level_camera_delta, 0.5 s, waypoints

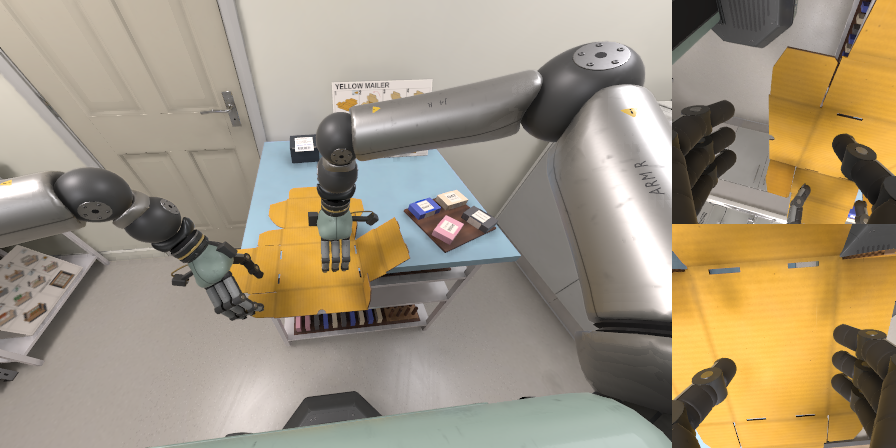R -7 475 347, -4 100 -3, 10 -3 -99, 79, tips 0 -49 145, 23 47 147, 0 47 147, -23 48 147. L -183 472 237, 52 85 -12, -9 19 98, 80, tips 0 50 145, 23 -48 147, 0 -48 146, -23 -48 147. Base. Head -6 47. Camera 550, 0 73 68, 100 0 0

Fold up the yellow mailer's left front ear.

R492558505504500495499t500500500i500500500m500501501r500500500 L442521446492493473501t500500500i500500500m500500501r500500501 B500500500
